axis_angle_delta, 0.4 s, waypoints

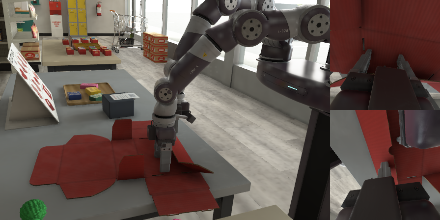R 501 -34 42, 2 12 -99, 100 -4 2, 0. L 563 70 15, 1 0 -100, -2 -100 0, 76. Base. Camera 762 841 472, -24 -91 -34, -97 24 4

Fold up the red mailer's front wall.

right position: 0.0 -0.1 -0.7; rotation: -0.85 0.47 0.22 1.2
left position: -0.3 0.1 -1.1; rotation: 0.04 0.19 -0.98 1.1; gripper: 7.6
base: 0.0 0.0 0.0
